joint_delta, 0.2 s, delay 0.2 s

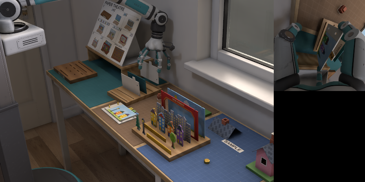R joints 25 75 49 -4 67 -163, 654 -292 121, -21 2 -98, -75 64 17, 151, tips 0 -83 147, 81 -27 145, 48 66 147, -51 69 145, -79 -25 146. Torso joints 847. Base. Camera -622 -1700 929, 57 69 -45, 75 -65 -5

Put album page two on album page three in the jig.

R500401551501549496485t500500500i493504502m500500500r506495502l500500500
